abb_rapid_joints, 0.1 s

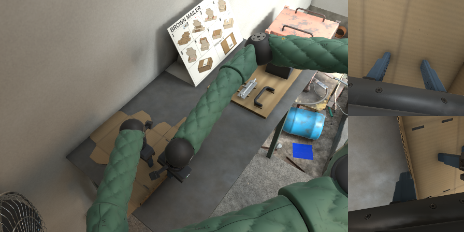R joints 75 -10 -98 93 61 -88 8, 541 389 63, 24 3 -97, 96 12 24, 0. L joints 78 67 -100 109 80 -68 -39, 683 407 15, 2 -8 -100, -99 -12 -1, 61. Torso joints 721. Camera 126 672 1041, 49 -38 -79, -67 -74 -6
T_ROB_R: MoveAbsJ [75.3,-10.0,-97.5,93.4,61.2,-87.8,8.3], vmax, fine, tool0;
T_ROB_R: g_MoveTo 0.0;
T_ROB_L: MoveAbsJ [78.2,66.5,-100.4,108.8,80.5,-67.9,-39.1], vmax, fine, tool0;
T_ROB_L: g_MoveTo 60.9;
Set_torso [721.3];

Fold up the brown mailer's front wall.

T_ROB_R: MoveAbsJ [77.2,-10.5,-101.1,93.8,52.7,-86.3,11.4], vmax, fine, tool0;
T_ROB_L: MoveAbsJ [77.7,66.6,-100.6,108.9,79.6,-66.7,-38.8], vmax, fine, tool0;
T_ROB_L: g_MoveTo 61.5;
